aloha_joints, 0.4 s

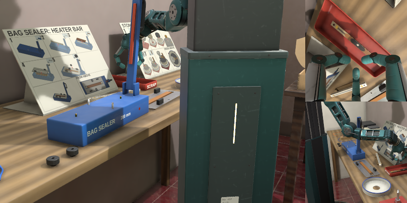R joints -19 22 69 40 -56 125, 534 235 74, 9 17 -98, -47 -86 -20, 30, tips 0 -24 136, 20 11 137, -20 12 137. Torso joints 807. Base. Camera -932 273 326, 96 -9 -26, -10 -100 0
[-0.324, 0.383, 1.201, 0.700, -0.977, 2.174, 0.20, 0.000, -0.024, 0.136, 0.020, 0.011, 0.137, -0.020, 0.012, 0.137, 0.807, 0.000, 0.000, 0.000]

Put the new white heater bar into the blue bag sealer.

[-0.314, 0.323, 1.294, 0.814, -1.217, 1.970, 0.20, 0.000, -0.024, 0.136, 0.020, 0.012, 0.137, -0.020, 0.012, 0.137, 0.807, 0.000, 0.000, 0.000]
